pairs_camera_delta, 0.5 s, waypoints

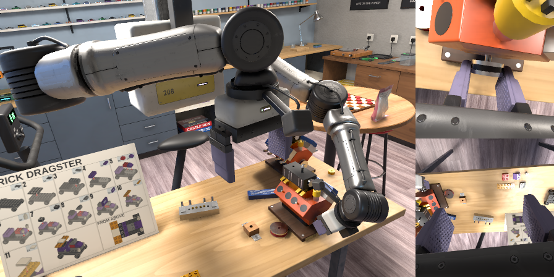R 69 30 419, 8 90 43, -85 29 -43, 94. L 338 248 795, -17 52 84, 91 -24 34, 35. Base. Camera 645, -8 -90 -43

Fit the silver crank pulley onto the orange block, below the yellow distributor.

R: position x=+0 y=+0 z=+0 | L: position x=-4 y=-3 z=+7 grip=+12
